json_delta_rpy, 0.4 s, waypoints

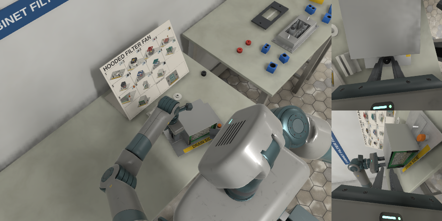R 298 -313 121, 84 51 -19, -26 7 -96, 21. L 443 -233 29, -3 -10 -99, -97 24 1, 30. Camera 16 247 1273, 37 -37 -85, -72 -70 -1

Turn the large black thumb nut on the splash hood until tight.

{"left": {"position": {"x": -0.2, "y": 0.2, "z": -0.6}, "rotation": {"roll": 5.2, "pitch": -1.5, "yaw": 29.3}}}
